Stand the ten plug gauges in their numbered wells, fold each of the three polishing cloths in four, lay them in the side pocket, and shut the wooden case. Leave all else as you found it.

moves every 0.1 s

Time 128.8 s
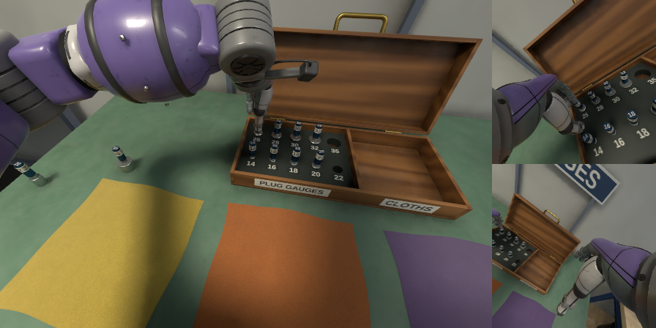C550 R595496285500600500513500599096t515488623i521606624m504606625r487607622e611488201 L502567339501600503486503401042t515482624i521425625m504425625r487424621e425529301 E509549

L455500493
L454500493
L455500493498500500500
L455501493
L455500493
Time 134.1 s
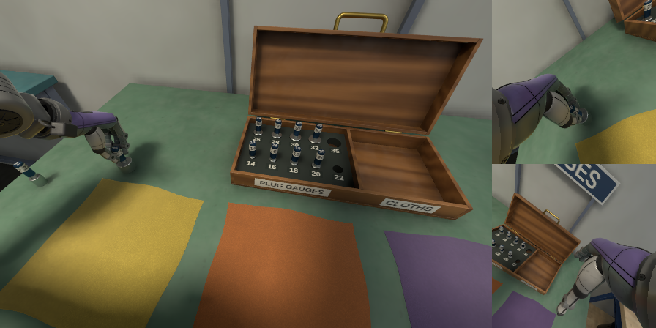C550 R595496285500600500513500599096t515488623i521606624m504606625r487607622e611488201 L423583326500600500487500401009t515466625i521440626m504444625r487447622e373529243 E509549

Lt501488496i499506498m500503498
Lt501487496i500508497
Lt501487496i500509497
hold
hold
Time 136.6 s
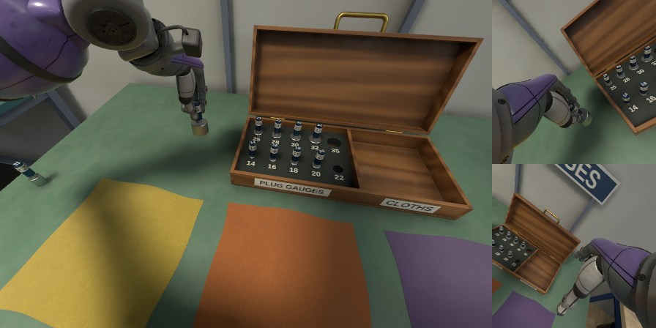C550 R595495285500600500514500599096t515488623i521606624m504606625r487607622e610488201 L473558333500600500482500402006t515464624i521440626m504446625r487448622e396526284 E509549

L541500505
L542499505501501500500
L541500504501501500500
L541499504
L541499505501502500500
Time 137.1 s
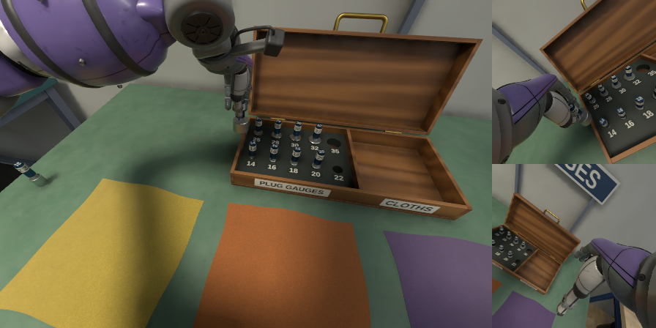C550 R595496285500600500514500599096t515488623i521606624m504606625r487607622e611488201 L496559336500600501480501402006t515464624i521440626m504446625r487448622e415525297 E509549

L542499505t502484494i499515494m500502499e536494514
L541499505500501499500
L542499504500501499500
L541500504
L541499505501501500500
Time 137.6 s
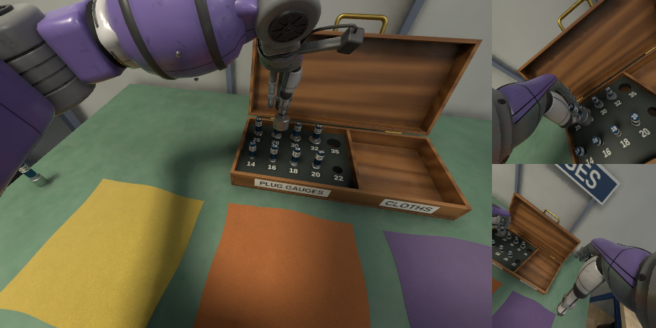C550 R595496285500600500514500599096t515488623i521606624m504606625r487607622e611488201 L518559339500600500478500402006t515464624i521440625m504446625r487448622e436524303 E509549

L541499505501502500500
L541499505e537495501
L542499504501501499500
L541499504501501499500
L542499505
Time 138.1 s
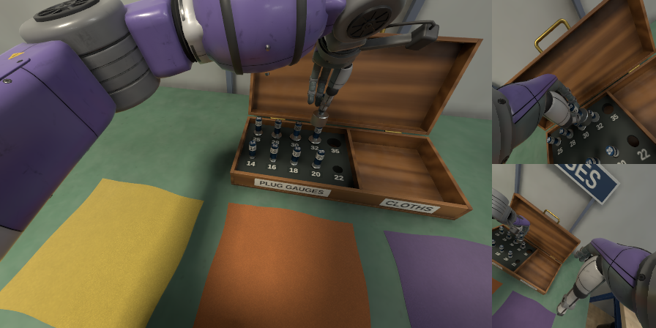C550 R595496285500600500514500599096t515488623i521606624m504606625r487607622e611488201 L540558342501600501476501403006t515464624i521440625m504446625r487448622e457522304 E509549

L541501505501501500500
L534511503501501500500e533497492
L524522503e522500494
L512527502e509505497
L504526501
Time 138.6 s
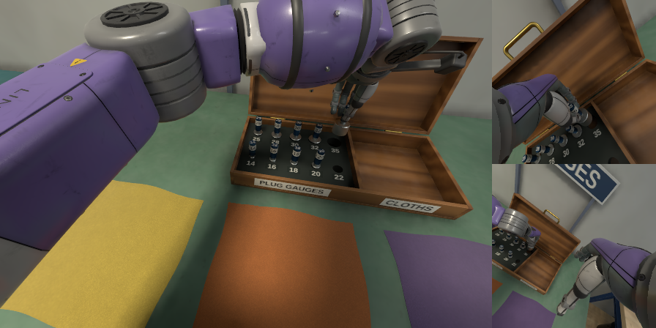C550 R595496285500600500513500599096t515488623i521606624m504606625r487607622e610488201 L553568344500600502475502403006t515464624i521440625m504446625r487448622e473523301 E509549

L500520500
L499517500
L499508500i499516494m500501500
L499504500
hold
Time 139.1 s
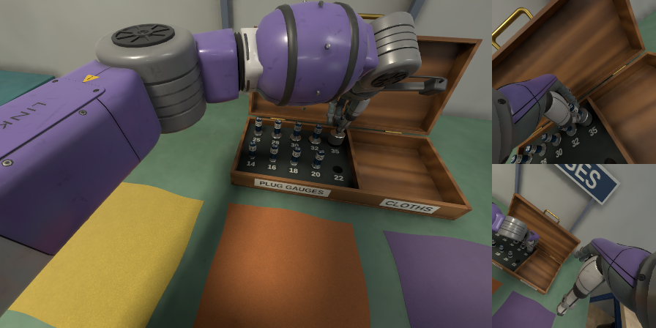C550 R595496285500600500513500599096t515488623i521606624m504606625r487607622e611488201 L553574344501600502475502403006t514464624i521440625m504445625r487448622e472527301 E509549

hold
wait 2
L501500501
L501502502
L500503501
L500503500
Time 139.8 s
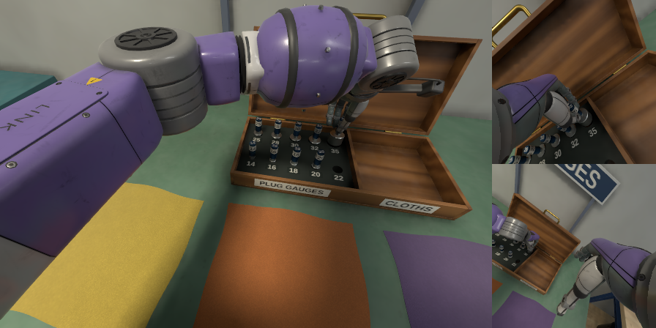C550 R595496285500600500513500599096t515488623i521606624m504606625r487607622e611488201 L553575344501600502475502403006t514464624i521440626m504445625r487448622e473527301 E509549

L500503500
L500504500
L500505500
L500505500
L500505499
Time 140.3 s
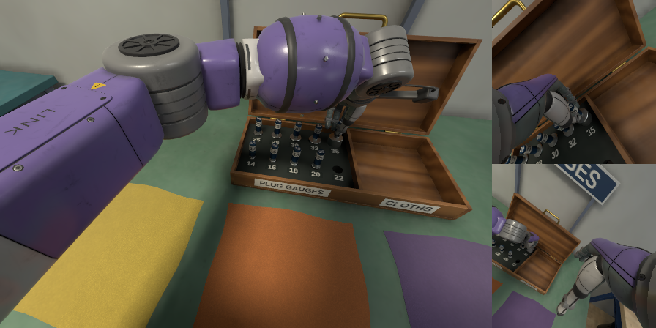C550 R595496285500600500513500599096t515488623i521606624m504606625r487607622e611488201 L553578344501600502475502403006t514464624i521440625m504445625r487448622e473529301 E509549

L500505499
L500504500
L500504501
L500504500
L500505500
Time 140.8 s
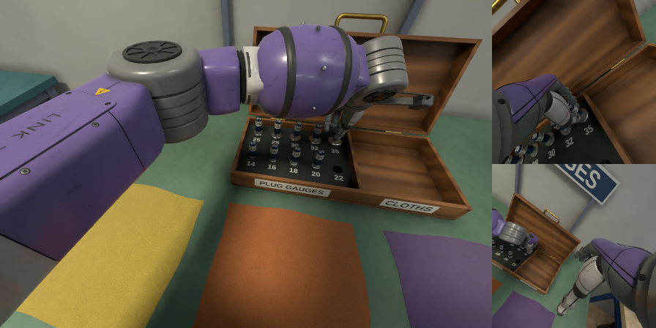C550 R595496285500600500513500599096t515488623i521606624m504606625r487607622e611488201 L553580344501600502475502403006t514464624i521440625m504445625r487448622e473530301 E509549

L500505500
L500505500
L500499500
hold
hold
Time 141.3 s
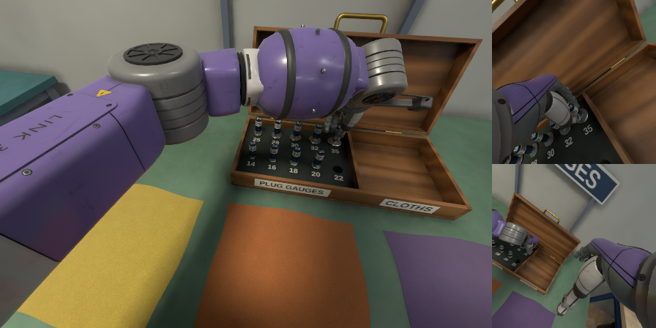C550 R595496285500600500513500599096t515488623i521606624m504606625r487607622e611488201 L553581344501600502475502403006t514464624i521440625m504445625r487448622e473531301 E509549

hold
hold
hold
L500500500t502489497i500511496m500501500
Lt500498499i500503499m500501500
Lt500501500i500499500m500499500r500499500
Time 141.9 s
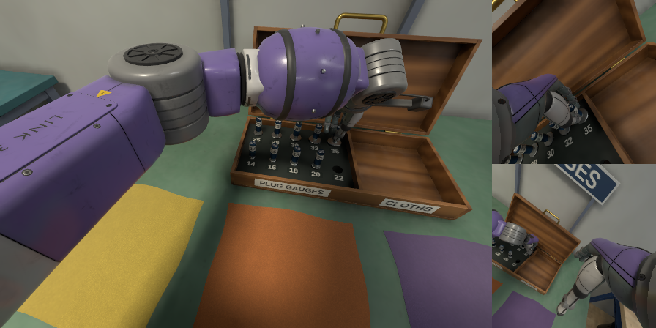C550 R595496285500600500513500599096t515488623i521606624m504606625r487607622e611488201 L553581344501600502475502403008t514466624i521440626m504446625r487448622e473531301 E509549

Lt500501500i499498500m500498500r500498500
Lt500501500i499498500m500497500r500497500
Lt500502500i500497500m500497500r500497500
Lt501506500i500494500m500490500r500492500
Lt501513500i500489500m500486500r500488500
